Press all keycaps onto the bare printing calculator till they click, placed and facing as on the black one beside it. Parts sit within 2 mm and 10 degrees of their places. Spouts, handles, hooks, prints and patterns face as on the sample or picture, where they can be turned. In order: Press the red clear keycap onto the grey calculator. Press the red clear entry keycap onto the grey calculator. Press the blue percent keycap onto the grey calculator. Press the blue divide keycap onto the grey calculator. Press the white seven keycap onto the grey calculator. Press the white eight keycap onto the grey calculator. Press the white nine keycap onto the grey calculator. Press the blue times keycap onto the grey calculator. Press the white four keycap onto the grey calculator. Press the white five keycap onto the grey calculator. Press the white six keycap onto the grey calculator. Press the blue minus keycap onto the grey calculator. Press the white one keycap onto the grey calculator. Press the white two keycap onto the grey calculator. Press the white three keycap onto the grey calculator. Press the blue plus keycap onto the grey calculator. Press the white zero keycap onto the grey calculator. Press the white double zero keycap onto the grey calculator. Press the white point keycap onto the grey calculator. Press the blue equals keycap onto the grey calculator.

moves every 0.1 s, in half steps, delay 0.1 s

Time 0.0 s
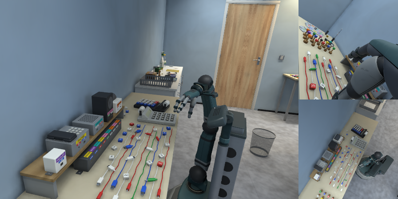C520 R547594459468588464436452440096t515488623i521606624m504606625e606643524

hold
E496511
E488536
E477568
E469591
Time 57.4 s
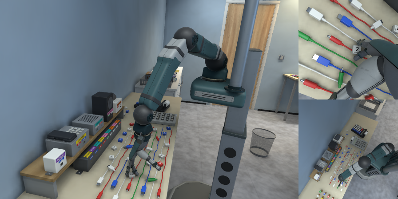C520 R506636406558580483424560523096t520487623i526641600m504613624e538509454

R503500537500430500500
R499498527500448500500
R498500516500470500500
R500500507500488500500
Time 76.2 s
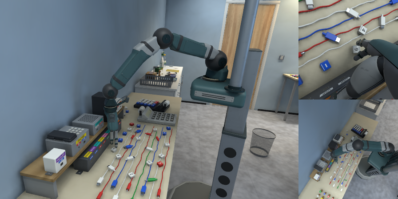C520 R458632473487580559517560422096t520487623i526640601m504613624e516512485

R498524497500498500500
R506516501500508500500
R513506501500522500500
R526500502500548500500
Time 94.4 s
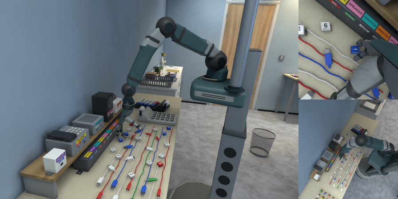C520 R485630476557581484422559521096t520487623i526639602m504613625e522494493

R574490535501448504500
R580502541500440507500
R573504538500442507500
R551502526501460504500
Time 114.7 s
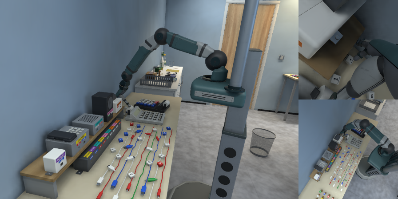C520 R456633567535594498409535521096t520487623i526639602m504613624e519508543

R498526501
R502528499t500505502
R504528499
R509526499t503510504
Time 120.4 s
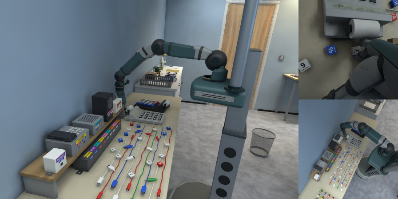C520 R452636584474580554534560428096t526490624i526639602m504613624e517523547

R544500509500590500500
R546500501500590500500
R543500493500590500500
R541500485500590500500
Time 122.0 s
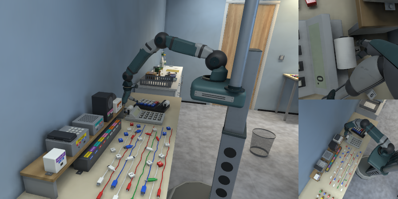C520 R474636578552580530430560461096t526490624i526639602m504613624e520513549

R504500492500520500500
R502496499500506500500
R501476504500494500500
R500456507
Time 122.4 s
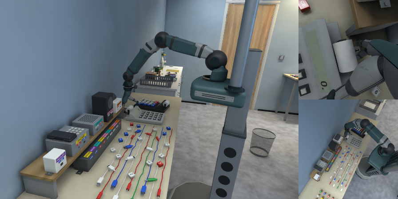C520 R474635576555580524426560468096t526490624i526639602m504613624e521511549

R506458506500518500500
R514474503499550498500
R517488501499572498500
R514496500500584500500
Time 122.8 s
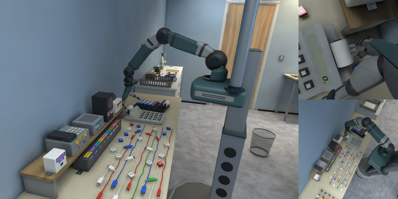C520 R476628577559580511422560485096t526490624i526639602m504613624e523506550

R508500502500588500500
R502500503500584500500
R498500501500572500500
R497502502500556500500
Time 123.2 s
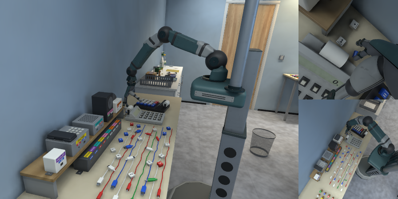C520 R478628576555580475428560534096t526490624i526639602m504613624e525505552

R497512502500534500500
R498520501500514500500
R500516500
hold
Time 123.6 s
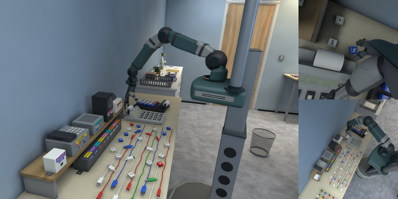C520 R477630575548580463437560548096t526490624i526639602m504613624e525507553

hold
hold
R497506499
R497514499
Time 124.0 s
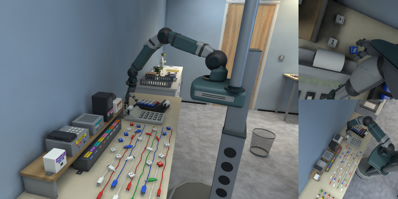C520 R477631575548580464436560548096t526490624i526639602m504613624e524507553

R499522498500502500500
R500526500
R501520502500496500500
R503508505500488500500
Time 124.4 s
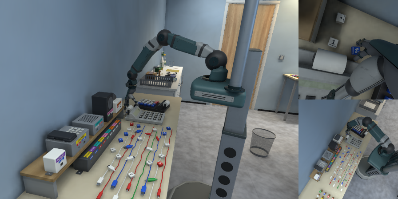C520 R477635575548580463437560548096t526490624i526639602m504613624e523511553

R507500514500470500500
R513500523500448500500
R512500533500432500500
R508500538500424500500
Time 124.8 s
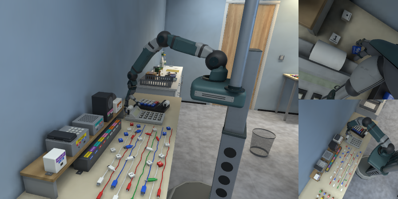C520 R479636579556580478426560529096t526490624i526639602m504613624e524512555

R505500540500420500500
R501500540500418500500
R492500542500418500500m499501500
R487500538500418500500
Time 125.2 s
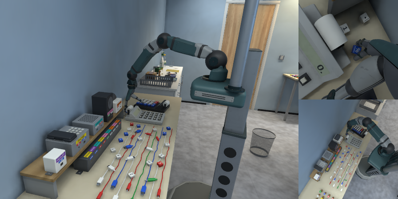C520 R479636589559580513422560482096t526490624i526639602m504613625e524516557

R480500535500420500500
R478500529500428500500
R484500520500450500500
R492500510500472500500m501500500
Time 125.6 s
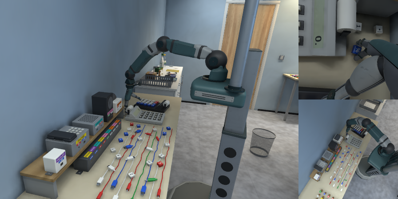C520 R475636597543580542443560444096t526490624i526639602m504614625e523520557

R498500504500488500500
R498500501
hold
hold
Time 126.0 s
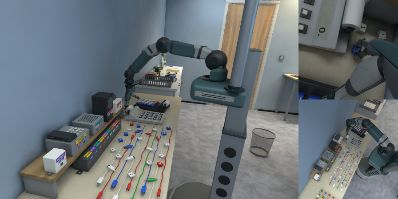C520 R474636598540580545448560439096t526490624i526639602m504613625e523521558

R497500502500492500500
R495498503500486500500m499500499
R500494500500500500500
R508486494501520502500
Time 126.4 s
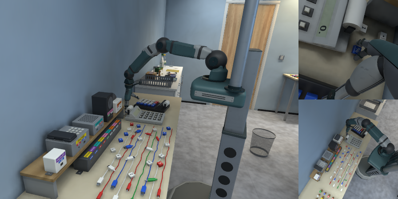C520 R473635599538580547450560438096t526490624i526639602m504613624e523521557

R511466495500530500500
R509452499500536500500m501500501
R508464504500554500500
R509486503500572500500
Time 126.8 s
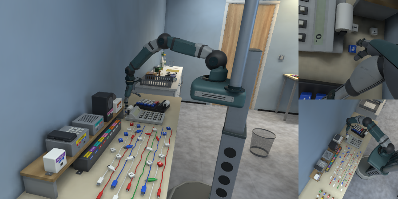C520 R476628598549580534434560455096t526490624i526639602m504613624e525514558

R507498503500582500500
R501500502500582500500
R494500499500584500500
R489500498500582500500
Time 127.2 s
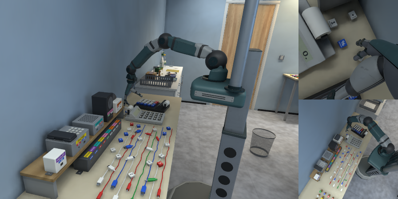C520 R477628597560580499420560501096t526490624i526639602m504613625e526515560

R486500500500568500500
R487502502500552500500
R491512501500530500500
R497520499500512500500
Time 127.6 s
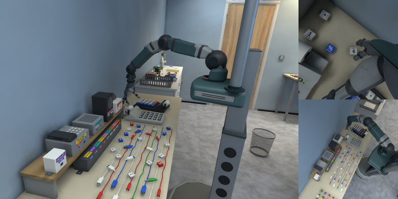C520 R474629596555580476427560532096t526490624i526639602m504613625e526518561

R500516500
hold
hold
hold
R499508498
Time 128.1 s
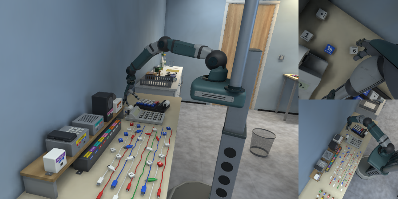C520 R474631596555580476427560532096t526490624i526639602m504613625e526519561

R497516499
R498524501
R501526502
R502518503500494500500
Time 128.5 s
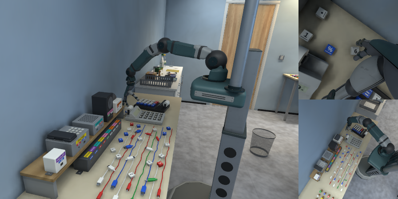C520 R474634596555580476427560532096t526490624i526639602m504613625e525523561

R503506508500486500500
R505500518500464500500
R506500530500440500500
R503500537500424500500
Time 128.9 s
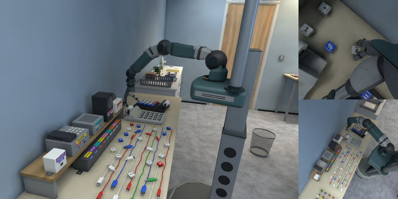C520 R475636599559580487422560518096t526490624i526639602m504613625e525526562

R498500540500418500500
R492500542500414500500
R486500540500414500500
R481500537500416500500
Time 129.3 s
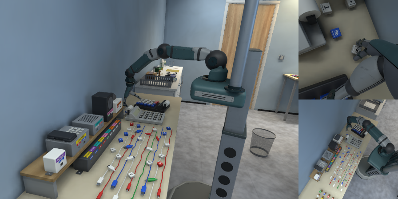C520 R473636609556580523426560470096t526490624i526639602m504613625e526534563

R478500532500424500500
R483500521500446500500m499500499
R491500511500470500500
R495500503501488502500
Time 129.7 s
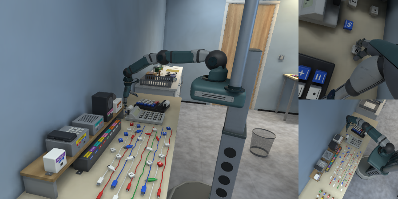C520 R469636616539580546448560439096t526490624i526639602m504613624e526541563

R498502501500496500500
hold
hold
R502498499500502500500i499500500m501501501
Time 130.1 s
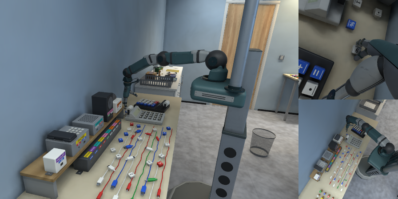C520 R468636616538580547451560437096t526490624i526639602m503613624e526542563

R506494494500514500500
R509486492500526500500
R511476491500530500500
R511470488500532500500
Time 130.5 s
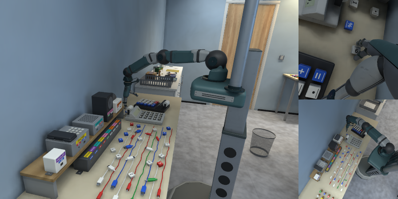C520 R470634615543580542443560444096t526490624i525639602m504614625e526536563

R514480481500546500500
R517492472500564500500
R515498468500574500500
R512500463500576500500
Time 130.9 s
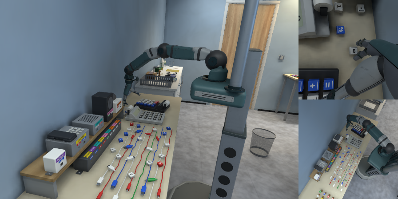C520 R474631609556580523426560470096t526490624i525639602m504614625e526527563

R506500462500576500500
R501500461500574500500
R494500463500574500500
R492500462500576500500
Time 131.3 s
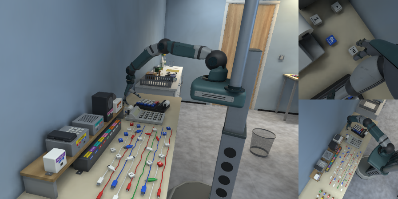C520 R475631600559580490421560514096t526490624i525639602m504614625e526521562

R485498467500576500500
R482500469500574500500
R480500473500568500500
R477500477500562500500
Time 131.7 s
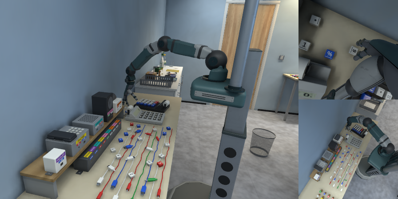C520 R471631592545580460440560553096t526490624i525639602m504614625e525518559

R483500485500544500500
R490500492500526500500
hold
R499500498
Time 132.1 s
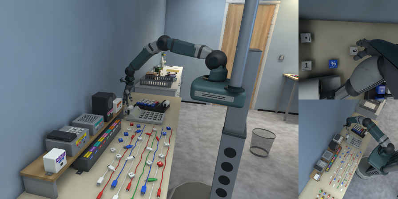C520 R467631588532580449458560568096t526490624i525639602m504614625e524518558

R500500500500500500500
R500500500
hold
R503506501
R503514501500498500500
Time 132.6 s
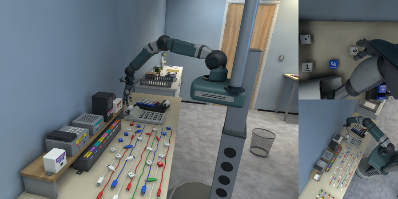C520 R467631588532580449458560568096t526490624i525639602m504614625e524518558

R503522501
R501526502500498500500
R501520502500494500500
R505508504500488500500
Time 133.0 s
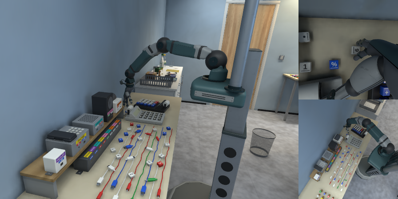C520 R468636589534580450456561566096t526490624i525639602m504614625e524522559

R512500511501470502500
R519500518500448500500
R522500526500432500500
R521500532500424500500
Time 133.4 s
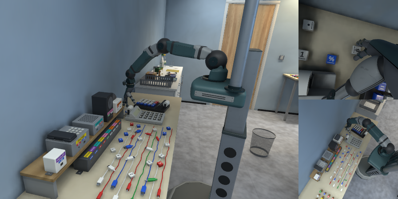C520 R472636593548580464436560548096t526490624i525639602m504614625e525523560

R517500537500420500500
R513500537500418500500
R505500540500418500500
R501500540500418500500
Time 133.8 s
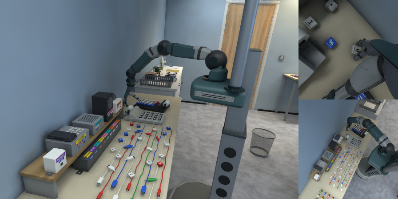C520 R475636602560580498420560503096t526490624i525639602m504613625e526527563

R493500540500416500500m500500499
R488500539500416500500
R483500535500420500500
R482500531500428500500
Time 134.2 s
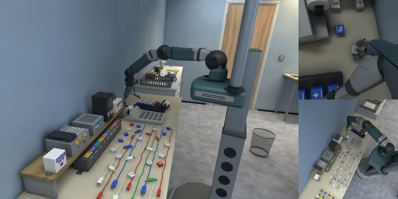C520 R472636612551580533433560457096t526490624i525639602m504613624e526535563

R486500522500450500500
R491500511500472500500
R495500503500488500500m499500501
hold
